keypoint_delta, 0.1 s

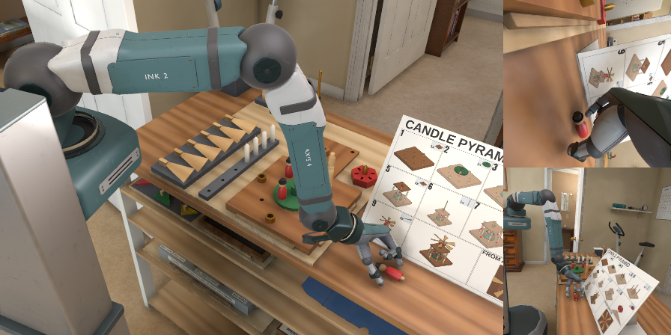R 297 824 660, 47 74 -48, 72 0 70, 38, tips 15 9 124, 15 80 125, 6 43 74. Base. Camera 843, 0 63 78, 100 1 0

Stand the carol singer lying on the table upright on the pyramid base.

R500500500510500510490500490t500511500i500492500m500500500 B500500500
